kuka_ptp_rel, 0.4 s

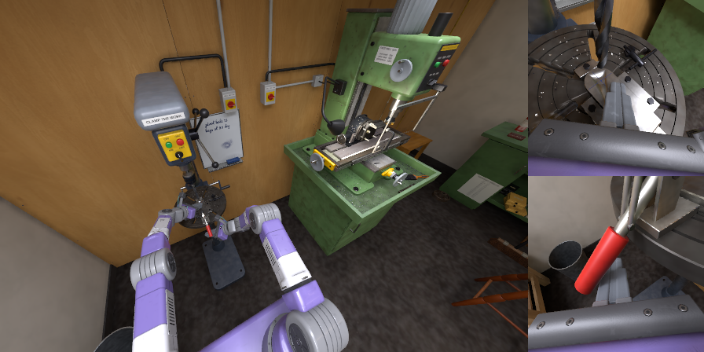R joints 2 78 -8 75 93 42 28, 606 12 916, 41 77 -50, 88 -47 0, 0. L joints -5 83 -18 39 67 38 84, 743 6 1010, 53 -62 -58, -77 -64 -1, 0. Torso joints 371. Camera 41 -38 1815, 64 -33 -69, -46 -89 0

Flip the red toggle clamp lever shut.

R: PTP_REL {A1 -1.36, A2 -3.63, A3 -0.39, A4 4.82, A5 -0.28, A6 -1.48, A7 0.20}
R: GRIP(1.1)
L: PTP_REL {A1 0.07, A2 -0.08, A3 0.14, A4 0.25, A5 0.11, A6 -0.09, A7 -0.32}
L: GRIP(0.4)
